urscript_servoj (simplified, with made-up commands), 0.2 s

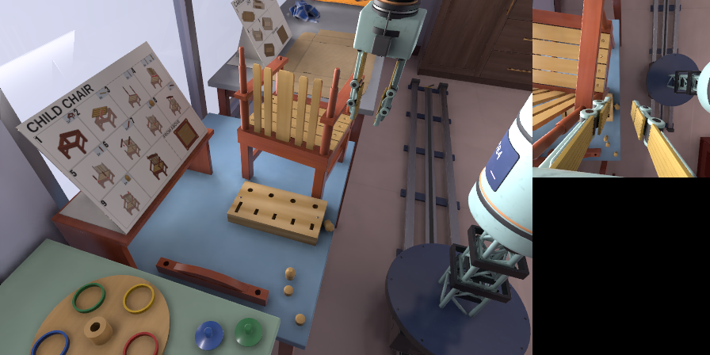R joints -3 31 146 -11 2 -68, 475 22 361, 1 -1 -100, -99 14 -1, 47. Torso joints 226. Base. Camera 479 778 819, 24 -68 -70, -94 -33 0
servoj([-0.0560, 0.5442, 2.5493, -0.1903, 0.0395, -1.1855])
rq_move(187)
set_torso([0.226])
set_base([0.000, 0.000, 0.0000])

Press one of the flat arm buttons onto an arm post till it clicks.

servoj([-0.1379, 0.6182, 2.5466, 0.0069, -0.0217, -1.2927])
rq_move(191)
set_base([0.000, 0.000, -0.0001])
